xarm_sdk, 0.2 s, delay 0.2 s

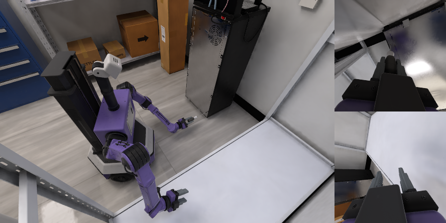R 440 -445 304, 81 31 -50, -21 -64 -74, 47. L 602 243 110, 89 45 -5, -36 77 53, 30. Base. Camera 354 -671 1312, 2 65 -76, 100 -6 -3
right.set_servo_cartesian([440.0, -444.7, 304.3, -124.4, -26.8, -51.7])
right.set_gripper_position(425)
left.set_servo_cartesian([602.2, 243.4, 109.6, 95.8, 57.6, 122.0])
left.set_gripper_position(267)
base.move(0.0, 0.0, 0.0)

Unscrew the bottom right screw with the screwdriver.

right.set_servo_cartesian([439.9, -444.7, 304.4, -124.4, -26.8, -51.7])
left.set_servo_cartesian([602.1, 243.3, 110.2, 93.1, 0.8, 117.2])
left.set_gripper_position(178)
